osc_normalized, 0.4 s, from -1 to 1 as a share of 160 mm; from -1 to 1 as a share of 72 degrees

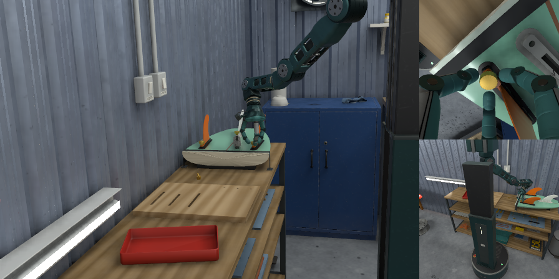R 434 -299 116, 3 -3 -100, 31 -95 4, 32, tips 0 -25 152, 21 12 153, -21 12 153. Base. Camera 202 1680 587, 21 -95 -22, -98 -20 -4

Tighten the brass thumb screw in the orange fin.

[0.003, 0.007, 0.002, -0.023, 0.012, 0.661, 0.57, 0.000, 0.000, 0.000, 0.000, 0.000, 0.000, 0.000, 0.000, 0.000, 0.000, 0.000, 0.000]
